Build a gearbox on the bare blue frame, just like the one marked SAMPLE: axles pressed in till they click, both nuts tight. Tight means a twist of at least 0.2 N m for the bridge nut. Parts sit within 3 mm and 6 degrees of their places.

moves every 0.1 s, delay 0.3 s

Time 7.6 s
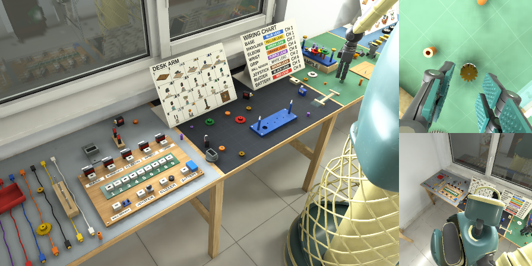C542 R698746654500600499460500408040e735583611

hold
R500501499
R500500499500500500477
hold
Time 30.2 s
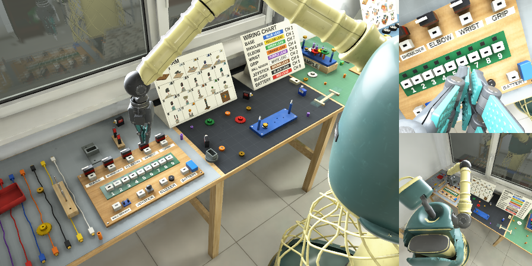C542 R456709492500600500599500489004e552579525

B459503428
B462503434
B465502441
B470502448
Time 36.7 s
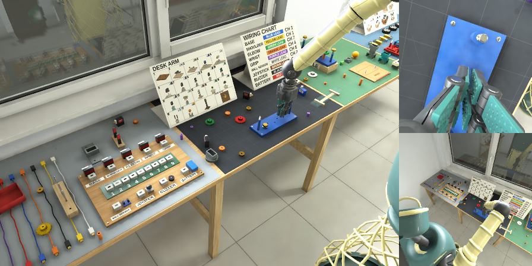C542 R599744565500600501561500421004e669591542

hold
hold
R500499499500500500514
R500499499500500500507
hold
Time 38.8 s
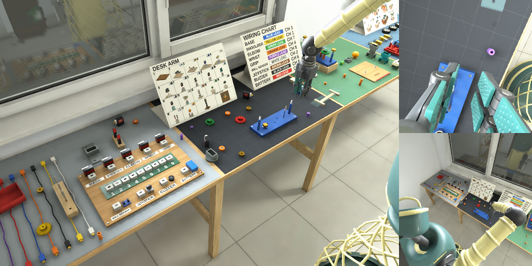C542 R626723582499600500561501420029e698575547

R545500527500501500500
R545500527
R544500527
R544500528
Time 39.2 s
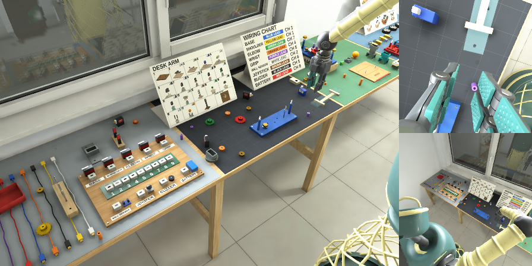C542 R646723594499600500560500420029e715576551

R544500528
R545500527e535508502
R545500527e535510502
R544500527e533511501
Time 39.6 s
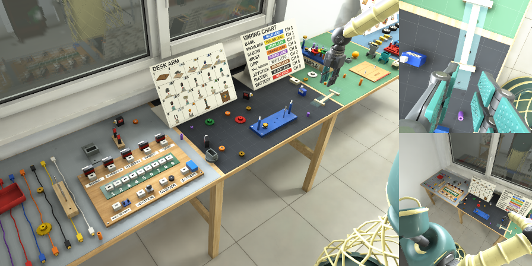C542 R663723605499600500560500420029e731579553

R544500528e530510500
R544500527e529511500
R544499527e528512500
R544500527e526513499
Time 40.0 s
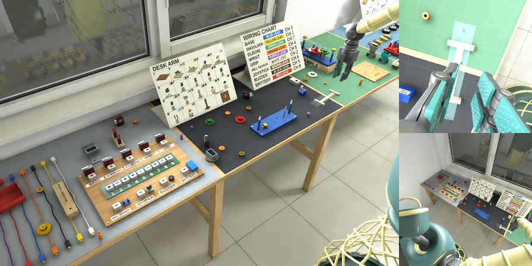C542 R683723617499600500560500420029e746584554

R544503527e524516500
R543509527
R539517524
R533525520
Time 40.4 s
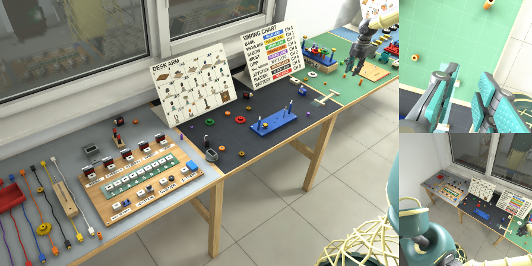C542 R706724631499600500560500420029e758590554

R522528514501501500500
R511528507
R503521502
R500513500
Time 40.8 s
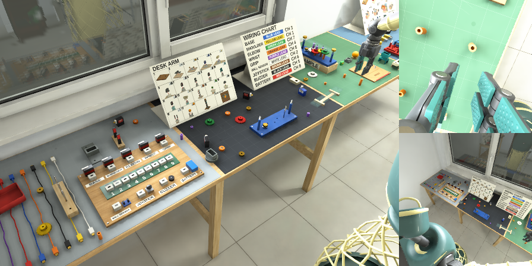C542 R720734640499600499560500420029e763601556

R499505500
hold
hold
hold
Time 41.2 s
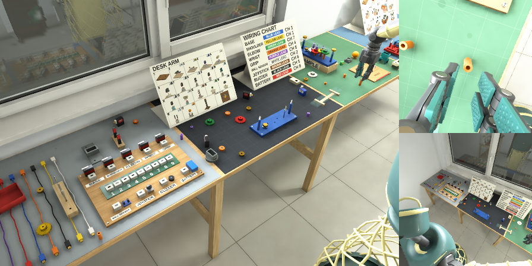C542 R722741641499600500559500420029e761606558

hold
R499499499
R498499499
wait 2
R500501500
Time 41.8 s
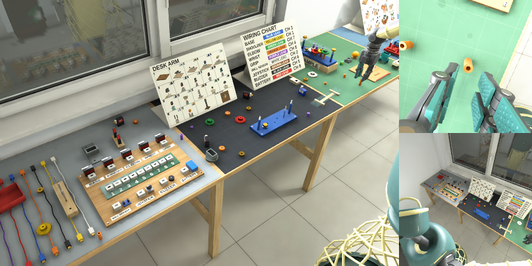C542 R721741641499600500559501420029e761606558

R502507502
R502514504
R501514503
R501510501
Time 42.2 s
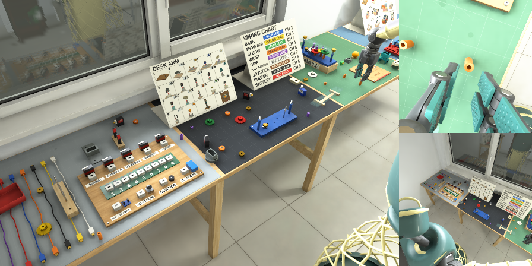C542 R721741641499600500559501420029e761607558

R500505499
hold
hold
R500499499500500500479
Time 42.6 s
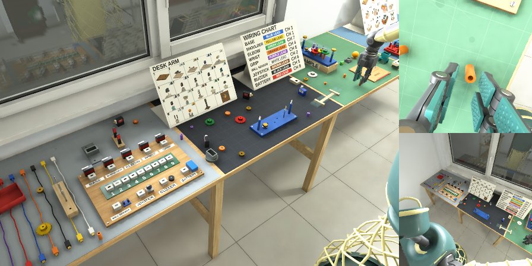C542 R722747642499600500559501420029e760611559

hold
hold
hold
hold
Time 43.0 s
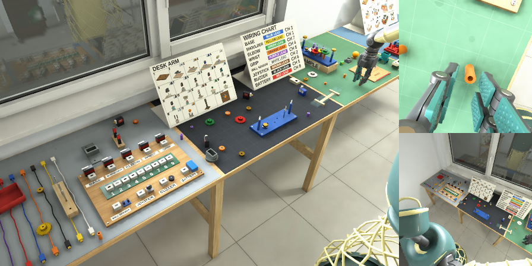C542 R722747642499600500559501420022e760611559

hold
R500488500
R500475500e507485495
R498459499e509475492
R495451497500500499500e508469490
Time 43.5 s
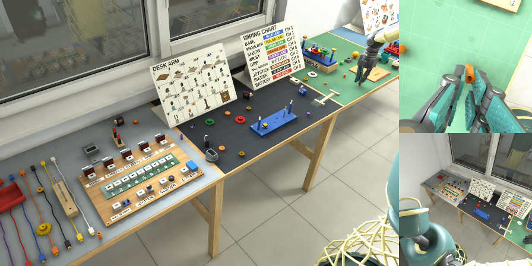C542 R722745642499600500559501420012e760610559

R486450491
R476456485
R465467478
R458479473
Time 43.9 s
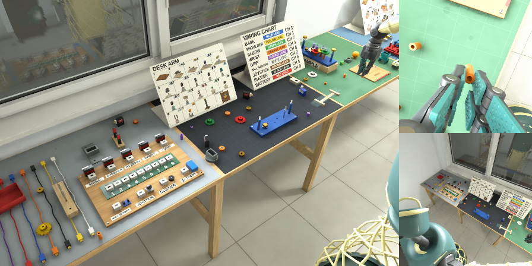C542 R719726641499600501559501419012e764597554

R454490471
R452496471e477486500
R452499471
R453499471
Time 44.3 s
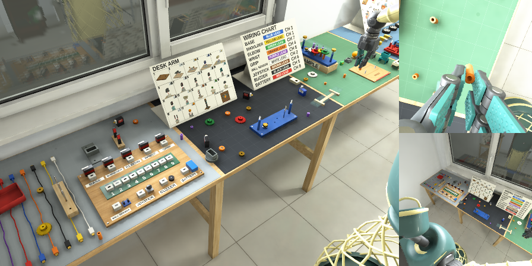C542 R705716632500600501559501419012e756584552

R453499470
R453499470
R453499470e470491499
R453499471
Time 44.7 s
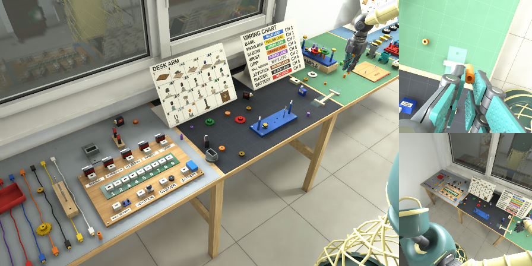C542 R684716619500600501559501419012e744578552

R454500471
R453499471
R452499470
R453499471e465496496
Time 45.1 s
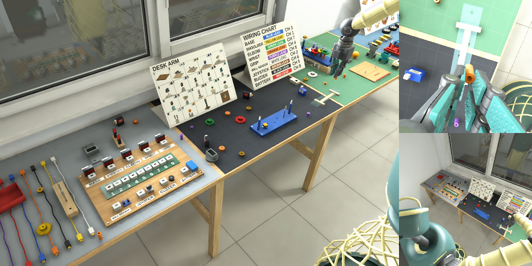C542 R663716606500600501559500419012e728574551

R454500471e466497495
R453500471e465498494
R453500471
R453499470
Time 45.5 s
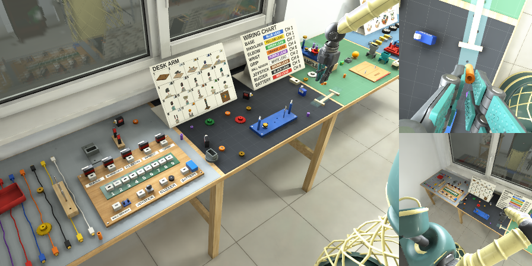C542 R643715593500600501559500419012e712571548

R453500470
R454501471
R455503472
R458506474
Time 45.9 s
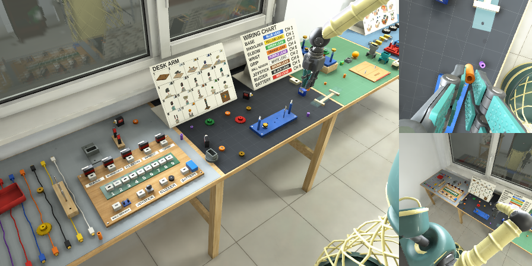C542 R622715580500600501559501419012e695570544

R466511480
R477515486
R489516493
R497513498e496510504
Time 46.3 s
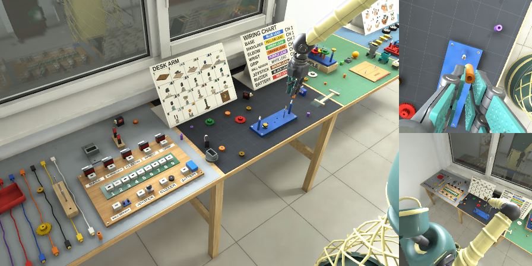C542 R603717568500600501559500420012e679573539

R501507500
hold
hold
hold
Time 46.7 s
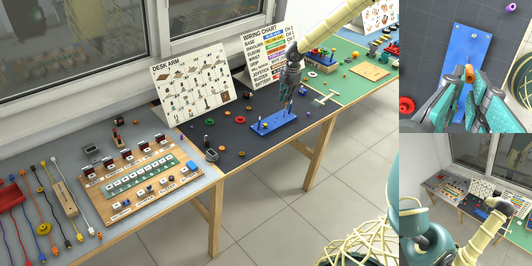C542 R598723565500600501559500420012e675577540

hold
R500500500
R500500500
R501501500
